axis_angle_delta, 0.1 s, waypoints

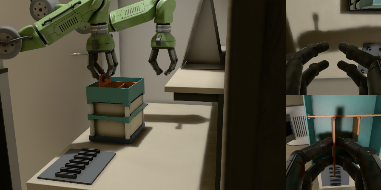R 397 19 224, 3 9 -100, 100 -5 2, 0, tips 18 -5 146, 18 7 146, -18 6 146, -18 -6 145. L 568 227 210, 0 0 -100, -100 7 0, 15, tips 19 16 146, 18 -15 146, -18 -16 146, -18 16 146. Base. Camera 794 -1053 447, -23 94 -25, 97 23 -2

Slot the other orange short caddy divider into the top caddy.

right position: 0.1 0.0 -0.6; rotation: -0.29 0.87 0.40 0.1; gripper: 0.1; thumb: 0.0 2.7 -1.7; index: 0.0 -3.8 -2.8; middle: 0.0 -3.6 -2.5; ring: 0.0 3.5 -2.3
left position: 0.0 0.0 0.0; rotation: -0.17 0.99 0.03 0.9; gripper: 1.6; thumb: 0.0 0.1 0.0; index: 0.0 0.0 0.0; middle: 0.0 0.0 0.0; ring: 0.0 0.0 0.0
base: 0.1 0.0 0.0
